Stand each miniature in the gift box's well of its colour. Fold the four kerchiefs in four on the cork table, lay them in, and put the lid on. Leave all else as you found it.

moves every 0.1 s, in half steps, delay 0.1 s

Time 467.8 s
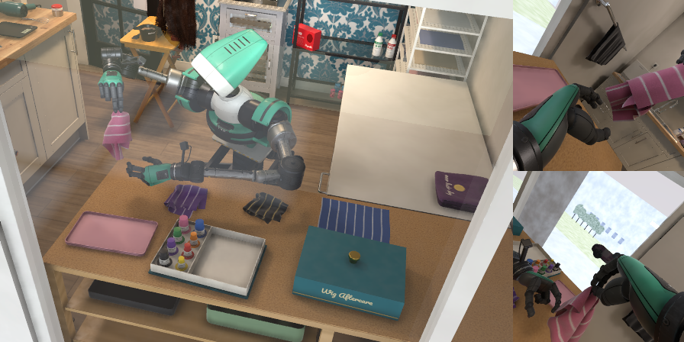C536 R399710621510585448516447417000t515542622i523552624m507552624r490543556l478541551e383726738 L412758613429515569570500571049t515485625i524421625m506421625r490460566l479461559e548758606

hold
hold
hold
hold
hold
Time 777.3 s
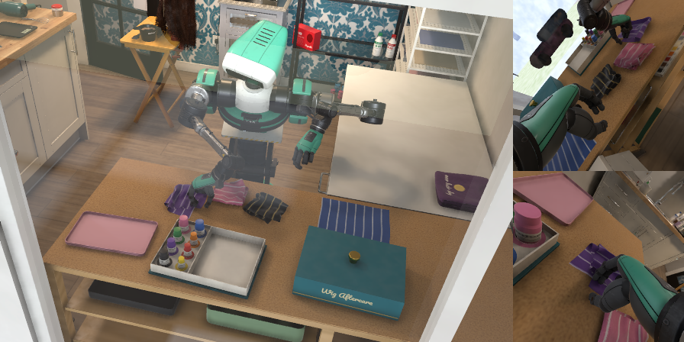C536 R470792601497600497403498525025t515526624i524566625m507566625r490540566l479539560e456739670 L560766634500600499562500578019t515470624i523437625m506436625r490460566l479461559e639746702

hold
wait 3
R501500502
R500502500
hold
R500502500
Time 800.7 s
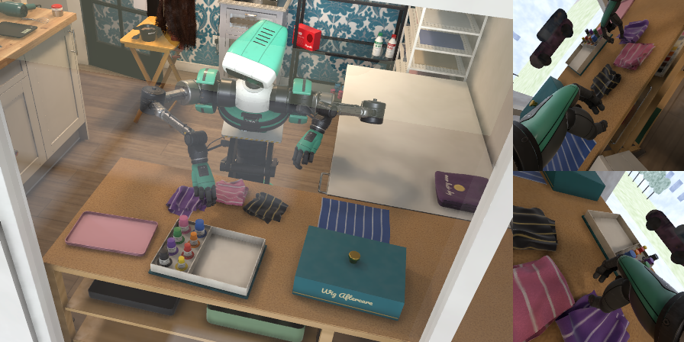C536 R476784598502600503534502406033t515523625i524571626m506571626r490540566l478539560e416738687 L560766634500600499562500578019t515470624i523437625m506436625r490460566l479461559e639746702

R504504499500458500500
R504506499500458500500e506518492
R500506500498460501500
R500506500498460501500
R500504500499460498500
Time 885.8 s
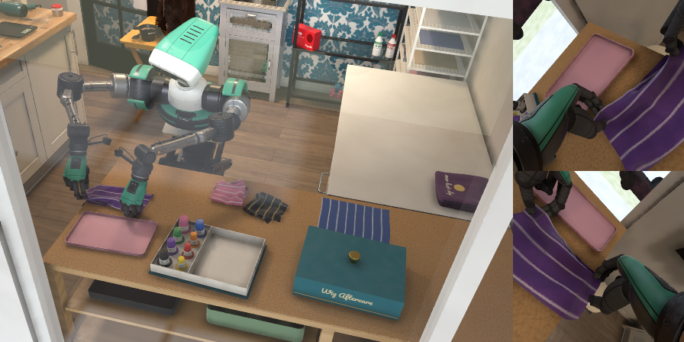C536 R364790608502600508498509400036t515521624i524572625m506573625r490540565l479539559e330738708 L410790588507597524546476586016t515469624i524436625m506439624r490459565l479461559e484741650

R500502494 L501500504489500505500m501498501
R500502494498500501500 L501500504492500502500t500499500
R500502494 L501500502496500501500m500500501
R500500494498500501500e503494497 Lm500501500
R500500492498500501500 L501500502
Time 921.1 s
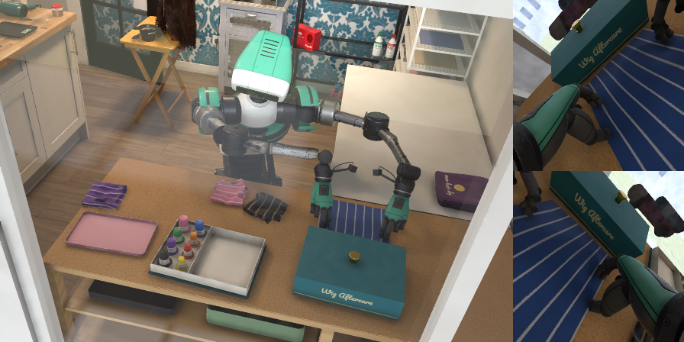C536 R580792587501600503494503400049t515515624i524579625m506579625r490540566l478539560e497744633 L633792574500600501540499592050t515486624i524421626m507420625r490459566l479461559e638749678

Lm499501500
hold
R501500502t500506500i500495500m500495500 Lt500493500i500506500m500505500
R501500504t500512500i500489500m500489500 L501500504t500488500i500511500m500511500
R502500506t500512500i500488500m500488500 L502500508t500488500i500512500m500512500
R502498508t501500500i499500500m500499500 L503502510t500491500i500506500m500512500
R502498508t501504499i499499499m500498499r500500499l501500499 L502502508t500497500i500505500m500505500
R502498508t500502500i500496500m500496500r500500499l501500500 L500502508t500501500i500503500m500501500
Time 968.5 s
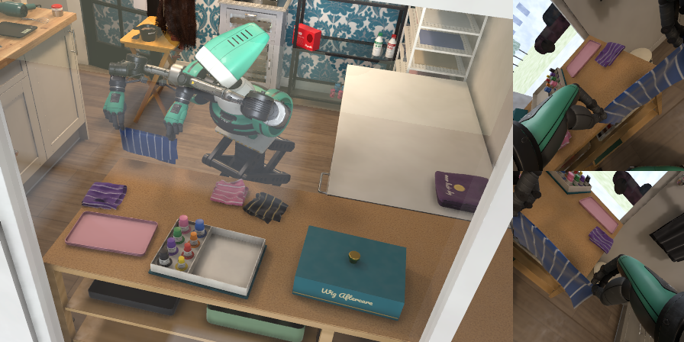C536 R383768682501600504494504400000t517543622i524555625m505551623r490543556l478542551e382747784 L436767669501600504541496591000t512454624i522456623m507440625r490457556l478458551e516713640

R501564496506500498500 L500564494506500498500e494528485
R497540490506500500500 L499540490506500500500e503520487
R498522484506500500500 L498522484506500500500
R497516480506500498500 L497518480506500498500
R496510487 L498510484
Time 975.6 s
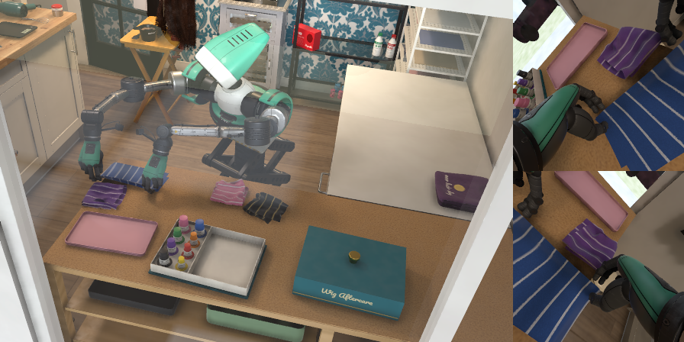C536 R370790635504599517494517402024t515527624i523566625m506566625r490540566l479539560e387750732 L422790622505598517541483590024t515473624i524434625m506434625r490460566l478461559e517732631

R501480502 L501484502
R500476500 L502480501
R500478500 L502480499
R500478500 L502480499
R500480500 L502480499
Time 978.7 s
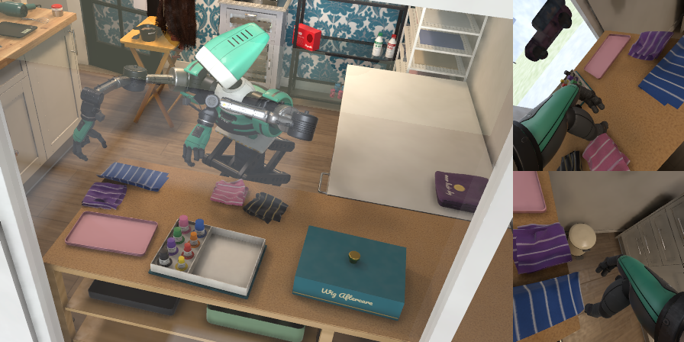C536 R366771646533593517419537455068t515505624i523588625m506588625r490540566l479539560e390736730 L462757620504600506552493585024t515473624i524434625m506434625r490460566l478461559e558725632

R502506514503536489500 L554482491496504501500
R501508512501536489500 L553482489
R501512512501538489500 L553482489499502502500
R503512512503538489500e497500505 L551484490497502503500e546516516
R506512513504536491500 L549486490
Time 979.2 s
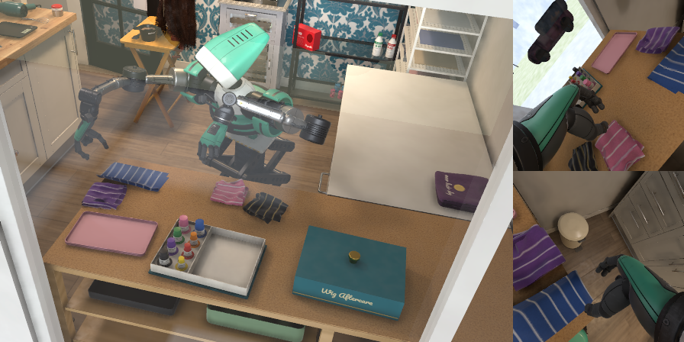C536 R366773648546589505413546483068t515505624i523588625m506588625r490540566l479539560e390737731 L475752618502600503554496584024t515473624i524434625m506434625r490460566l478461559e570730634

R505510511502532491500 L547488489498502501500
R505512509502526491500 L539490491498502501500
R504510507502520493500 L529492492
R504510505501518496500 L525494493498502501500
R504510505501518496500 L525494493
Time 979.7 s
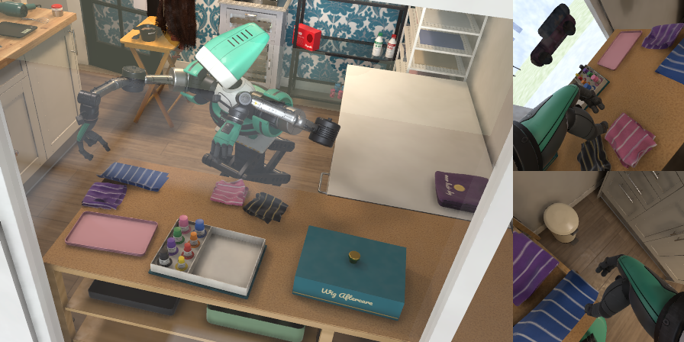C536 R368776650552585494415553507068t515505624i523588625m506588625r490540566l479539560e389738732 L486750615501600501555499583024t515473624i524434625m506434625r490460566l478461559e579734638

R505510505500518494500 L525494493498500501500
R505508505500516494500 L523494494498500501500
L515498496
R501500502502504499500
hold
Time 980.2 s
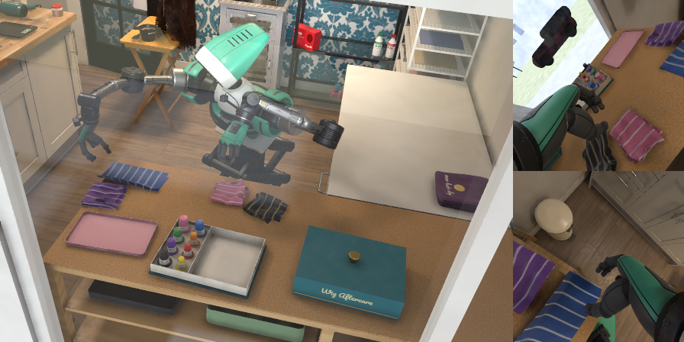C536 R369779651555583487419556518068t515505624i523588625m506588625r490540566l479539560e388740734 L491749613500600500556500583024t515473624i524434625m506434625r490460566l478461559e583737640

hold
R501500502
hold
hold
R499510498499500498500
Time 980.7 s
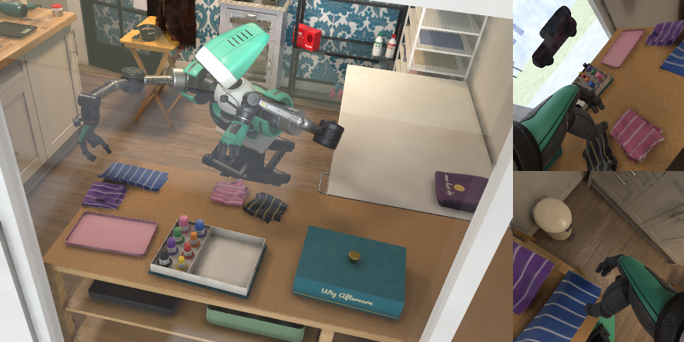C536 R369779651554583488419556519068t515505624i523588625m506588625r490540566l479539560e388740734 L492749613500600500556500583024t515473624i524434625m506434625r490460566l478461559e583737640

R498522499499500496500
R498536499498500492500
R496542499498500492500
R499546496497500490500
R503548497497500488500
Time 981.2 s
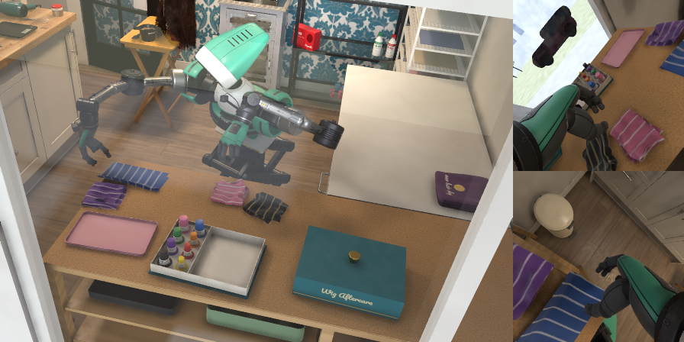C536 R369785651558581487422559519068t515505624i523588625m506588625r490540566l479539560e387743734 L492749613500600500556500583024t515473624i524434625m506434625r490460566l478461559e583737640

R510548497496500487500e497520503
R513544496496500487500
R526534495497500488500
R535526492497500490500
R537514492
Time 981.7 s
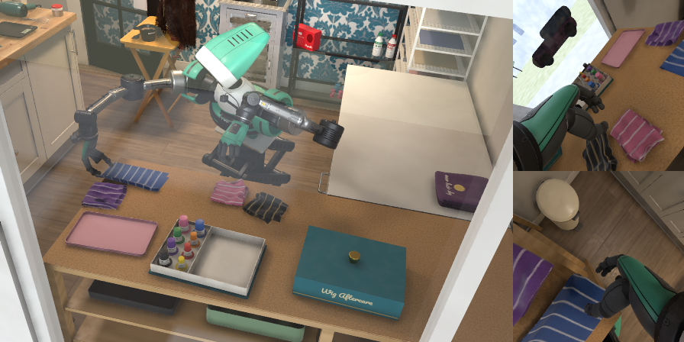C536 R372796649566574485428568517068t515505624i523588625m506588625r490540566l479539560e387748734 L491749613500600500556500583024t515473624i524434625m506434625r490460566l478461559e583737640

R535504492
R529498494
R522498496
R512494499
R506486498501500502500
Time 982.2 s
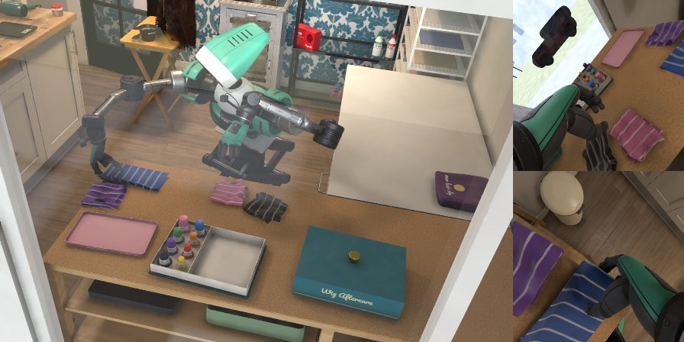C536 R380797648567572484430569516068t515505624i523588625m506588625r490540566l479539560e386750735 L492749613500600500556500583024t515473624i524434625m506434625r490460566l478461559e583737640

R502476499501500504500
R504470499502500506500
R504468501502500506500
R504470501502500506500
R504472499502500506500
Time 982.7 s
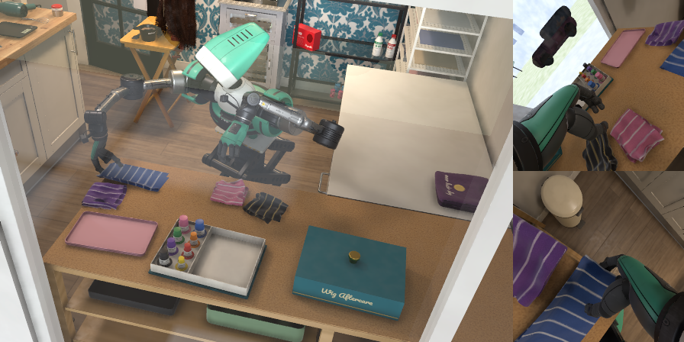C536 R381792647565574485428567517068t515505624i523588625m506588625r490540566l479539560e386748734 L492749613500600500556500583024t515473624i524434625m506434625r490460566l478461559e583737640

R504476499
R502482499501500502500
R500486500
hold
hold
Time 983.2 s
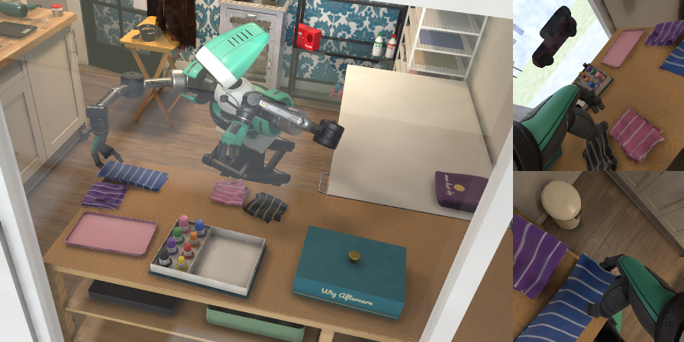C536 R381787647563576485426564518068t515505624i523588625m506588625r490540566l479539560e387745734 L492749613500600500556500583024t515473624i524434625m506434625r490460566l478461559e583737640

hold
hold
hold
hold
R500500500501500502500t500504500i500496500m500497500
R498502501501500504500t500506500i500494500m500495500
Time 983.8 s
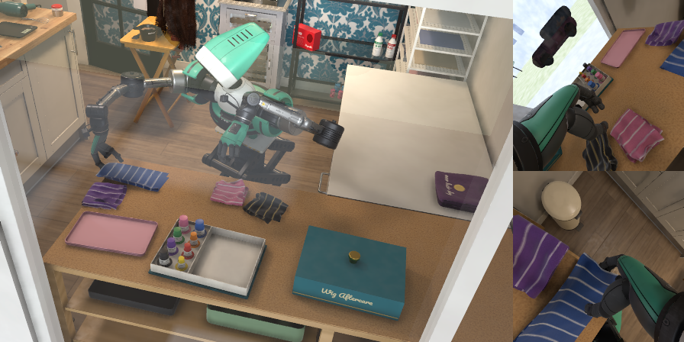C536 R381787647563576485426565518068t515505624i523588625m506588625r490540566l479539560e387745734 L492749613500600500556500583024t515473624i524434625m506434625r490460566l478461559e583737640

R498502501501500504500i500494500
R499502502501500504500t500505500i500495500m500495500
R499502502501500504500t500504500i500495500m500495500
R496502501501500504500t500504500i500495500m500495500
R496502501501500504500t500504500i500495500m500495500
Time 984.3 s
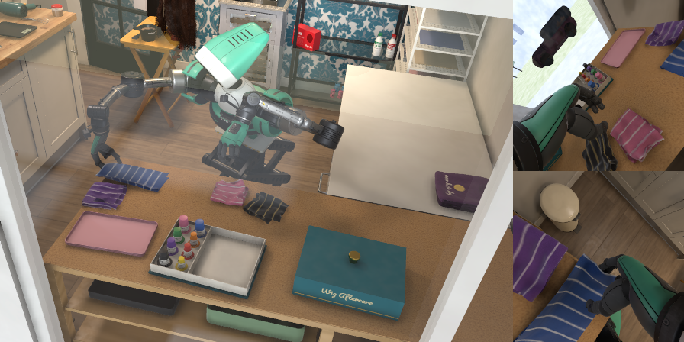C536 R380788648560579486423562518051t515513624i523579625m506580625r490540566l479539560e387745734 L492749613500600500556500583024t515473624i524434625m506434625r490460566l478461559e583737640

R498502501501500504500t500504500i500495500m500496500
R498502501501500504500t500504500i500496500m500496500
R496502501499500504500t500504500i500496500m500496500e499492502
R496502501500500506500t500504500i500496500m500496500
R497502503t500504500i500496500m500496500
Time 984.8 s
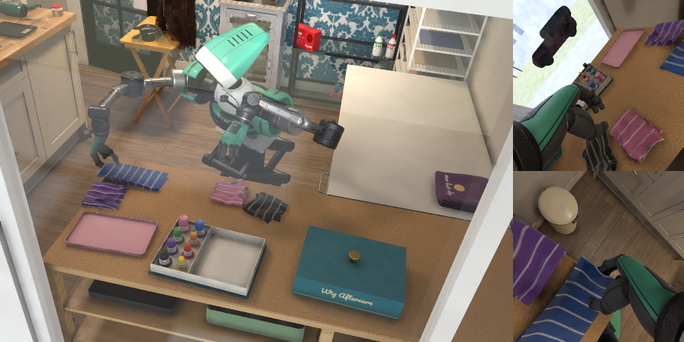C536 R379788647557581486421559518039t515519624i523572625m506573625r490540566l479539560e387744734 L492749613500600500556500583024t515473624i524434625m506434625r490460566l478461559e583737640

R498502501501500504500t500504500i500496500m500496500
R496502501501500504500t500504500i500496500m500496500
R498502501501500504500t500504500i500496500m500496500
R497502503501500504500t500505500i500496500m500496500
R497502503501500504500t500505500i500496500m500496500
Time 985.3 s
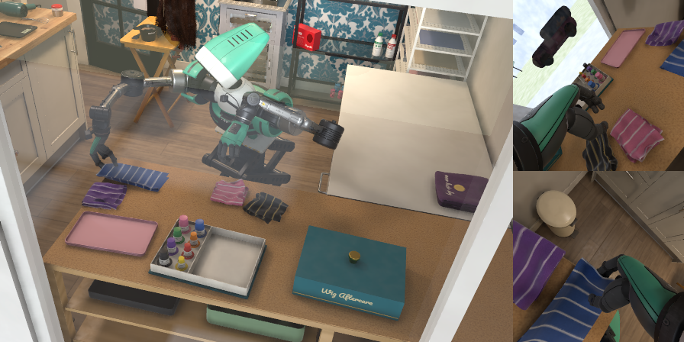C536 R379789648554583487419556519026t515525624i523566625m506567625r490540566l479539560e387744734 L492749613500600500556500583024t515473624i524434625m506434625r490460566l478461559e583737640

R496502501501500504500t500505500i500496500m500496500
R498502501501500504500t500505500i500496500m500496500
R498502501501500504500t500504500i500496500m500496500
R496500501502500506500t500505500i500496500m500496500
R496500501t499505500i500495500m500496500
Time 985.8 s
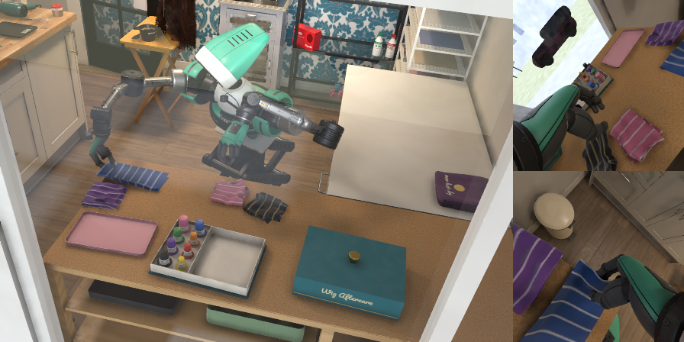C536 R377790648551585488417553520013t516532625i523559625m506561625r490540566l479539560e387744734 L492749613500600500556500583024t515473624i524434625m506434625r490460566l478461559e583737640

R496500501501500504500t499505500i500495500m500496500
R496502501501500504500t500505500i500495500m500496500
Rt500505500i500495500m500496500
Rt500505500i500495500m500495500
Rt500506500i500494499m500495500
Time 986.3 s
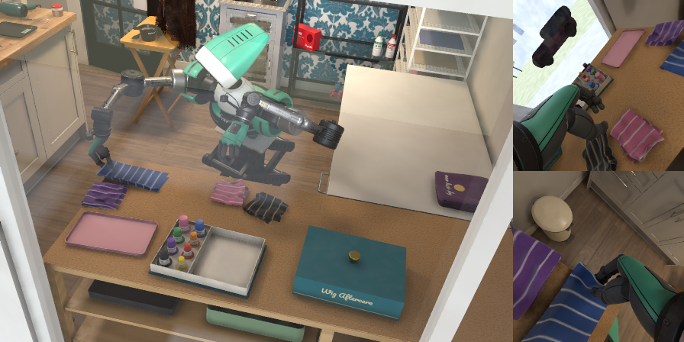C536 R376790648549587489416550520000t515539625i524553626m506555625r490540566l479539560e387743734 L492749613500600500556500583024t515473624i524434625m506434625r490460566l478461559e583737640

Rt500508499m500495500
Rt500505499m500494499
Rt500505498i499497499m500497499
Rt501514496i498493498m500494497r500500499l500500499
Rt502522492i497490496m499491494r500500497l500500497
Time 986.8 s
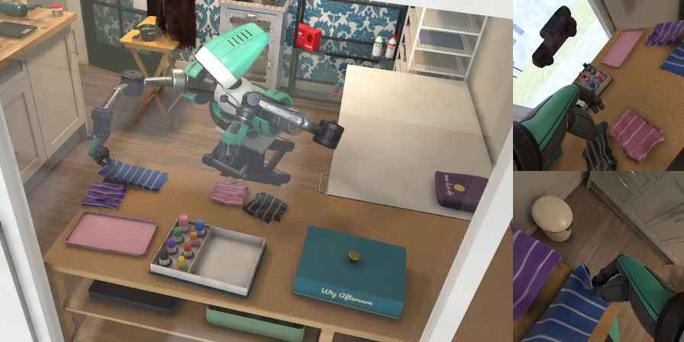C536 R376790648549587489416550520000t515538626i525550626m506552627r490540566l479539560e387743734 L492749613500600500556500583024t515473624i524434625m506434625r490460566l478461559e583737640

Rt503527489i496488495m499489493l501500497
Rt503526490m499489494r500500497
Rr500500497l501501497
Ri495491496
Rr500500497l500500498
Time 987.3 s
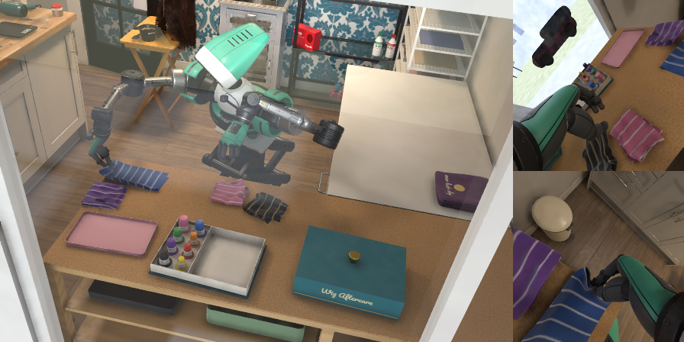C536 R376790648549587489416550520000t514540626i525548625m507552626r490540562l479540555e387743734 L492749613500600500556500583024t515473624i524434625m506434625r490460566l478461559e583737640

Rr500500497l500500498
Ri497490496l500500498
Rr500501497l500501498
hold
Rl500501499
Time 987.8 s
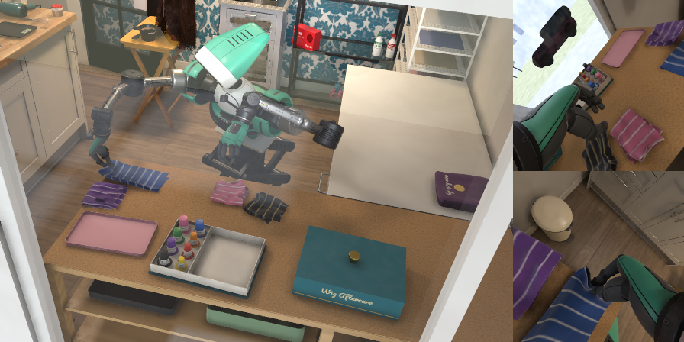C536 R376790648549587489416550520000t514540626i525548625m507552626r490541558l479540552e387743734 L492749613500600500556500583024t515473624i524434625m506434625r490460566l478461559e583737640

Rr500501499l500501499
hold
R499498502r499501499
R493496504501500502500r499501499
R485490504501500504500r500502499
R475486507502500508500
R467482507503500510500r500501500
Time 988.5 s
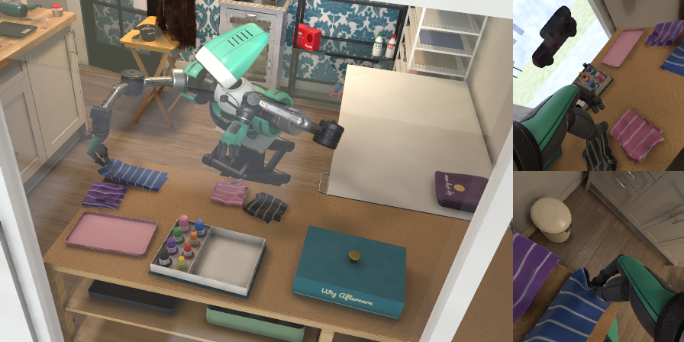C536 R374789649547587489415549520000t514540626i525548625m507552626r490543556l478541551e387743734 L492749613500600500556500583024t515473624i524434625m506434625r490460566l478461559e583737640

R463482508501500510500
R463482508500500508500
R461484511503500510500
R463484510503500512500
R465484508504500513500
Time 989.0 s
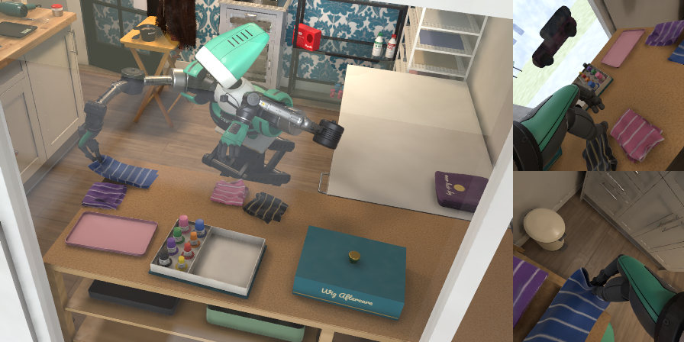C536 R365785651540591491411541521000t514540626i525548625m507552626r490543556l478541551e387741734 L491749613500600500556500583024t515473624i524434625m506434625r490460566l478461559e583737640

R463484508501500512500
R463484508501500512500
R461486511503500512500
R467486509503500510500
R471488508502500508500e503486497
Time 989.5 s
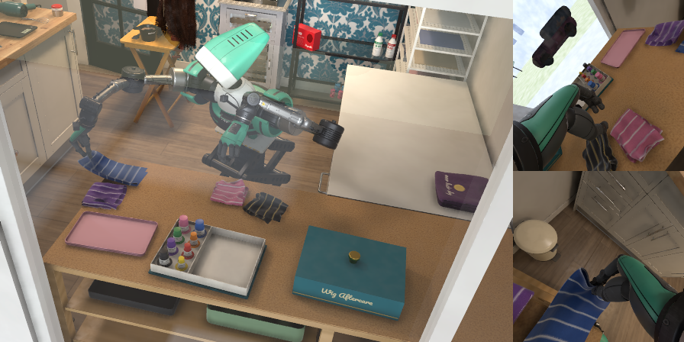C536 R355782653531595493408532522000t514540626i525548625m507552626r490543556l478541551e388739734 L492749613500600500556500583024t515473624i524434625m506434625r490460566l478461559e583737640

R478490504502500506500
R485492504502500506500
R492496502
hold
hold
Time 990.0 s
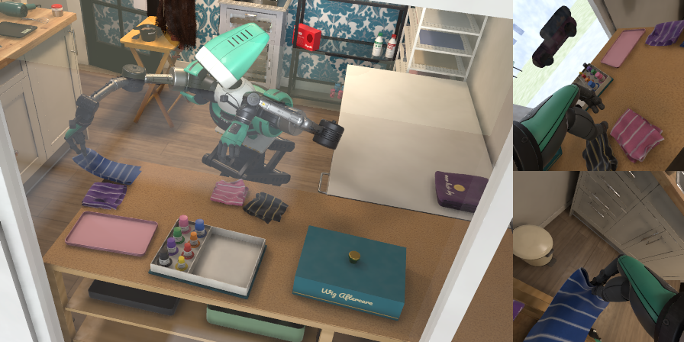C536 R351780654527596494406527522000t514540626i525548625m507552626r490543556l478541551e388737733 L492749613500600500556500583024t515473624i524434625m506434625r490460566l478461559e583737640

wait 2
R508492500499500504500
R518484497501500510500
R529474494505500517500
R537470492506500521500
R543472490506498523500
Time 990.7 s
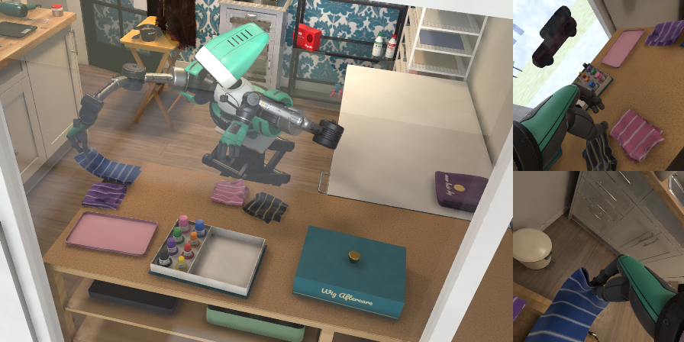C536 R353778654521598495405521522000t514540626i525548625m507552626r490543556l478541551e389736734 L491749613500600500556500583024t515473624i524434625m506434625r490460566l478461559e583737640

R545476490504498524500
R547482489504496524500
R547486489504496524500
R549494489506496523500
R551500488506496523500e514488484
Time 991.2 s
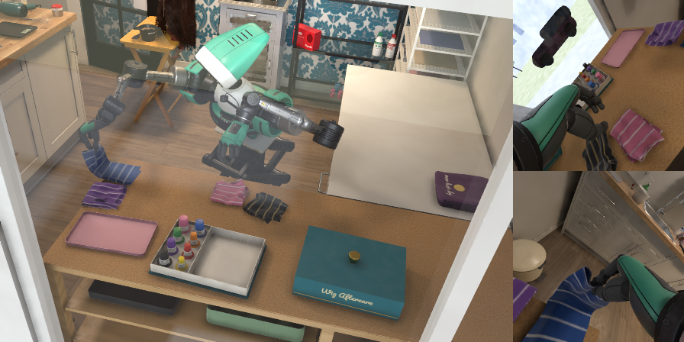C536 R364772651500600499402500521000t514540626i525548625m507552626r490543556l478541551e390732732 L492749613500600500556500583024t515473624i524434625m506434625r490460566l478461559e583737640

R551510490506496523500e516488481
R549514490504494522500
R545518492503494518500
R543524490503494518500
R543526490502494516500e516496477
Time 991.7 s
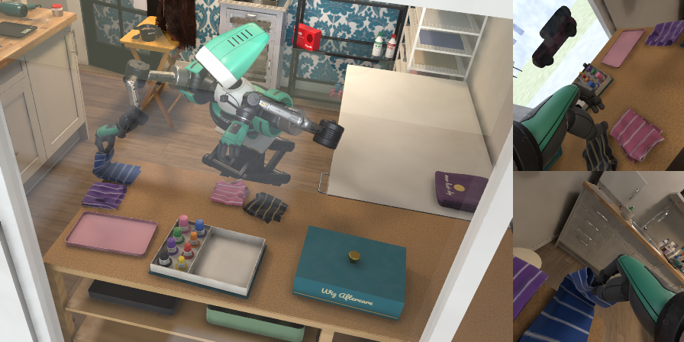C536 R375775649481598503403480516000t514540626i525548625m507552626r490543556l478541551e394730728 L492749613500600500556500583024t515473624i524434625m506434625r490460566l478461559e583737640

R543526490504494515500e523484477
R542524493504494513500e527478476
R542526493502494514500e526482474
R537524492501496512500e523490479
R531524493501496510500e519500478
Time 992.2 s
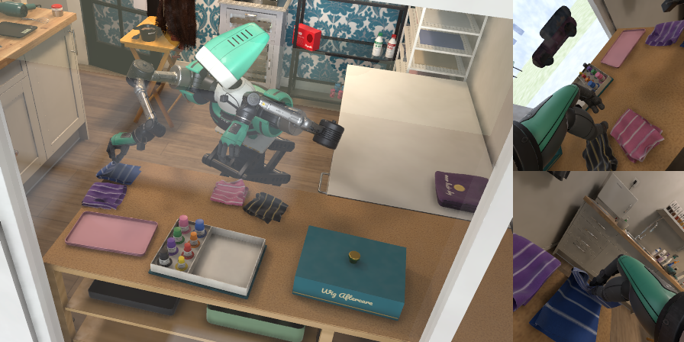C536 R385781646467594504406467511000t514540626i525548625m507552626r490543556l478541551e399727722 L492749613500600500556500583024t515473624i524434625m506434625r490460566l478461559e583737640

R521516494502496508500
R516512498
R510506499501498502500
hold
hold
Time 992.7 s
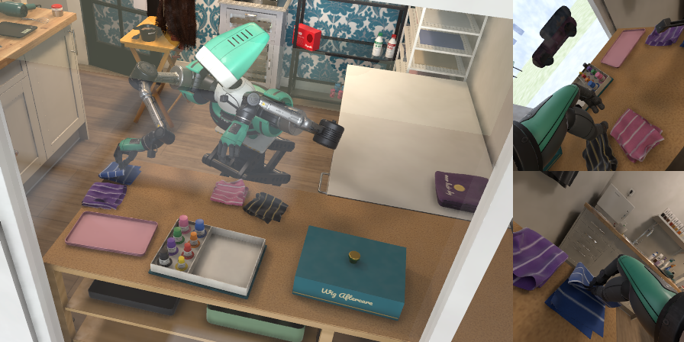C536 R390785645461592504408461508000t514540626i525548625m507552626r490543556l478541551e402727718 L492749613500600500556500583024t515473624i524434625m506434625r490460566l478461559e583737640

hold
R504500499500504500500
R508502498500508500500
R513504494500514500500
R515504494500516500500
R515504494500518500500
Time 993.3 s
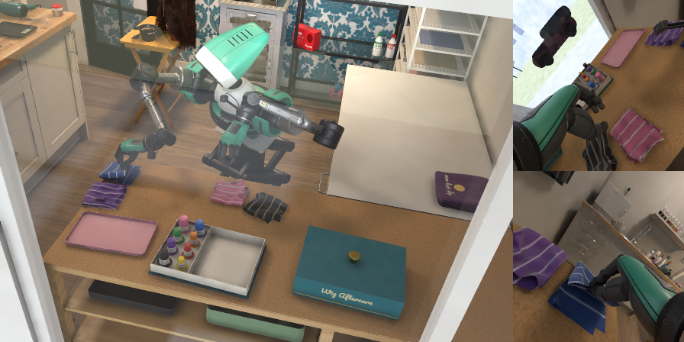C536 R391786645462592506409461513000t514540626i525548625m507552626r490543556l478541551e404729716 L492749613500600500556500583024t515473624i524434625m506434625r490460566l478461559e583737640

R515506494501518502500
R515504494501516502500
R515504494500514500500
R510502497500510500500
R506502498500508500500
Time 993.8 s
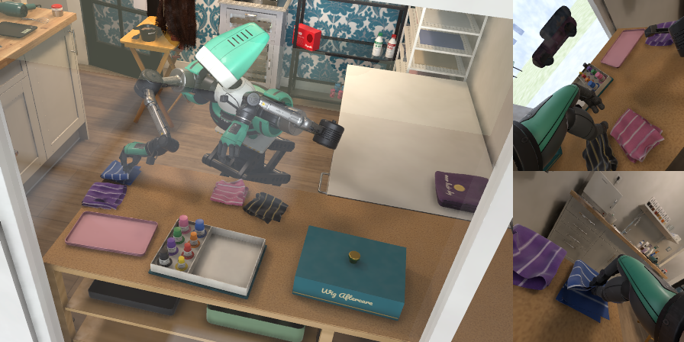C536 R395787643462592511412461525000t514540626i525548625m507552626r490543556l478541551e409732710 L492749613500600500556500583024t515473624i524434625m506434625r490460566l478461559e583737640

hold
hold
hold
hold
R508500498500496500500t503523492i496492497m498491495r500499501
R514500498500492500500t502511495i498500499m499498497r500500503l500500503
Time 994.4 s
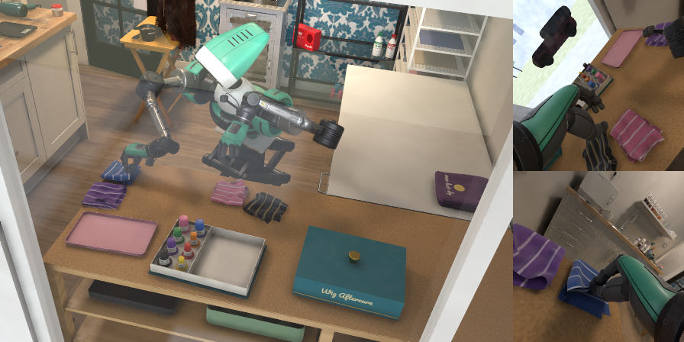C536 R396787643463592512412461528000t514540626i525548625m507552626r490543556l478541551e410733709 L492749613500600500556500583024t515473624i524434625m506434625r490460566l478461559e583737640

R518500497499490498500t502497498i500509501m499507499r500497506l501498507
R518500497499492498500t502492499i501513501m500509500r500498505l500499505
R518500497499492498500t503492500i501515501m500509501r500499503l500499503
R518500497500492500500t501494500i500509498r500500502l500500502
R517500495500490500500t500498500i500503499m500501500r500500502
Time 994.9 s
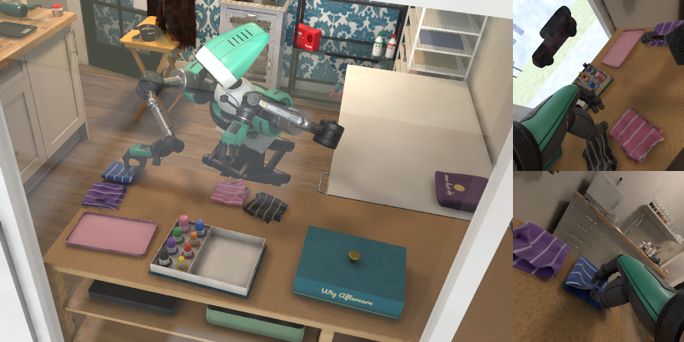C536 R400788642463592509410462522013t515533625i524561626m506561625r490541562l478540557e410733709 L492749613500600500556500583024t515473624i524434625m506434625r490460566l478461559e583737640

R517500495499490498500r500500502
R518498497499492498500i500499500r500500502l500500501e504492499
R516498498499492498500r500500502e504488501
R512500499
Rl501499501
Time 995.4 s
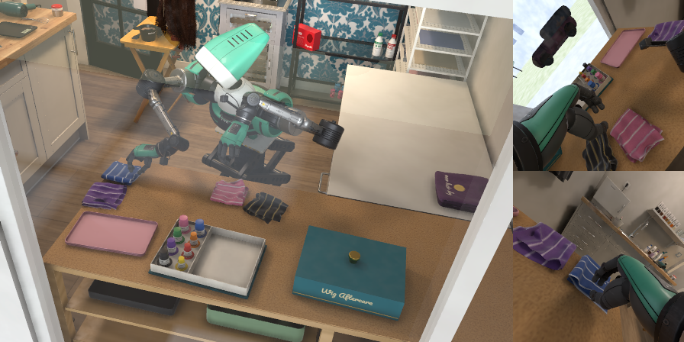C536 R405788641463593506408463515015t515532624i524562625m506562625r490541565l478540559e411731709 L492749613500600500556500583024t515473624i524434625m506434625r490460566l478461559e583737640

hold
hold
R498486499499500496500
R494472500497500490500
R488454503496502485500e487470522
R483448505497502482500e490460525 L501498502
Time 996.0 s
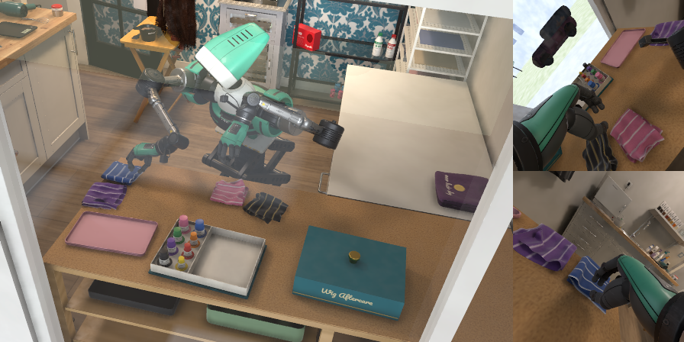C536 R404785641466594506407465515015t515532624i524561625m506562625r490541566l479539560e410730710 L492749613500600500556500583024t515473624i524434625m506434625r490460566l478461559e583737640

R475452507496504478500e484466531 Le499504498
R467464507496504476500e476482532
R475484507497502482500
hold
R501496502
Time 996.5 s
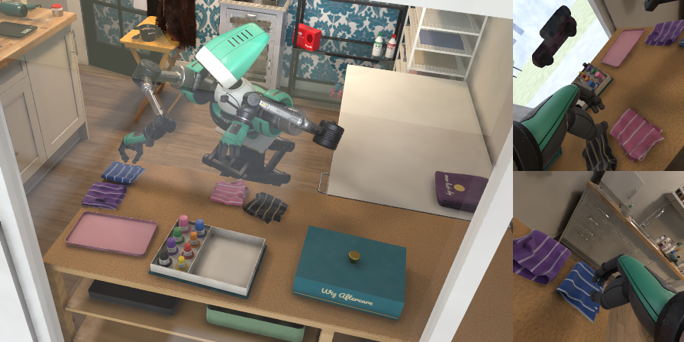C536 R399776642483598503403482518015t515532624i524561625m506562625r490541566l479539560e406724717 L492749613500600500556500583024t515473624i524434625m506434625r490460566l478461559e583738640

hold
hold
R476496504497502488500t500495500i500506500m500506500e488494516
R453490511496504476500t500489500i500511500m500511500e476488534
R438486515493504469500t500484500i500516500m500516500e467490545
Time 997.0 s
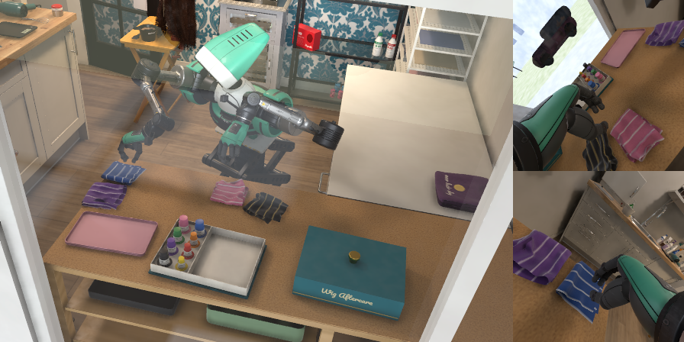C536 R398776642485599503403485518017t515531624i524563625m506563625r490541566l479539560e405723718 L492749613500600500556500583024t515473624i524434625m506434625r490460566l478461559e583738640

R440488517493502469500t500482500i500517500m500517500e466500541
R440488515494502471500t500483500i500516500m500516500
R440490515494504471500t500489500
R442494514493504469500
R446500513493504469500
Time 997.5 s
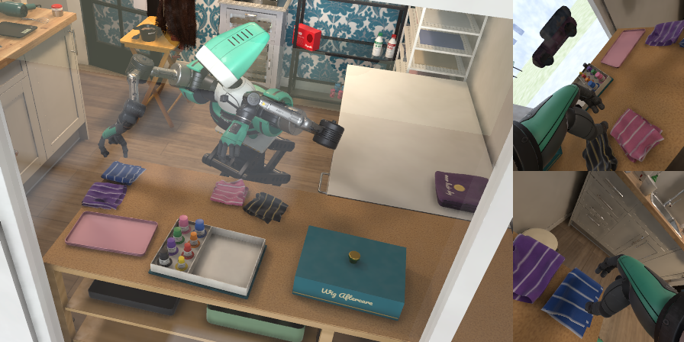C536 R384773646512599498403512521065t515507625i524587625m507587625r490541566l479539560e397724727 L492749613500600500556500583024t515473624i524434625m506434625r490460566l478461559e583737640

R451508511493502469500
R458516512491500469500
R463522510491500467500
R467528509491500467500
R472528506494500471500
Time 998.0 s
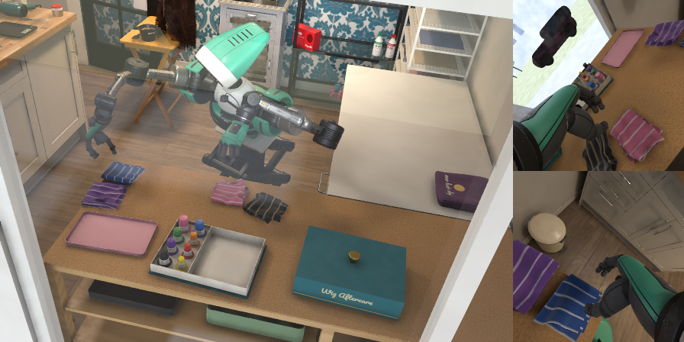C536 R373775648539592491411540521068t515505625i524588625m507588625r490541566l479539560e391730732 L492749613500600500556500583024t515473624i524434625m506434625r490460566l478461559e583737640

R477524506495500474500
R485518504495500481500
R488512503496502487500
R494506502
R498502501499500498500
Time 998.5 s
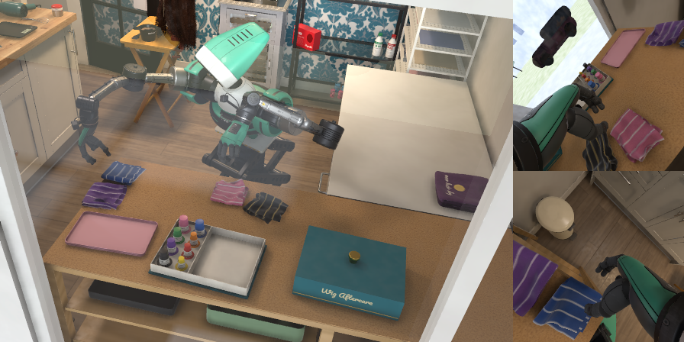C536 R369781649557581487421558518068t515505625i524588625m507588625r490541566l479539560e389736732 L492749613500600500556500583024t515473624i524434625m506434625r490460566l478461559e583737640

hold
hold
hold
R502506499
R503514497499502498500
R505526496498502494500
